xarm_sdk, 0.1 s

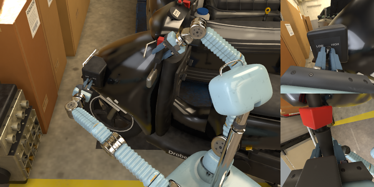R 461 -105 1061, 58 40 -71, -59 -39 -71, 36. L 837 39 740, 52 -85 1, -80 -49 -35, 14. Camera -261 743 1871, 51 -52 -69, -70 -71 2
right.set_servo_cartesian([461.3, -105.4, 1061.2, -135.0, 0.5, -55.9])
right.set_gripper_position(322)
left.set_servo_cartesian([836.7, 38.6, 739.8, -88.9, -69.4, -149.7])
left.set_gripper_position(128)

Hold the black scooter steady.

right.set_servo_cartesian([460.3, -105.3, 1061.8, -135.0, 0.5, -55.9])
right.set_gripper_position(0)
left.set_servo_cartesian([836.4, 38.8, 739.9, -44.8, -88.9, -193.7])
left.set_gripper_position(0)
